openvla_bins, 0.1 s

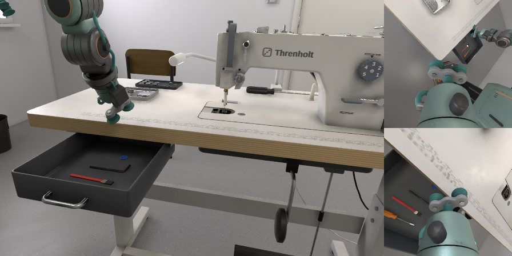R -176 -38 640, 13 62 78, 63 -66 41, 40. L -491 -312 683, 50 84 20, 33 3 -94, 40. Camera 996, 2 -93 -37

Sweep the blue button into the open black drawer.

126 116 115 128 128 128 255 128 128 128 128 128 128 255
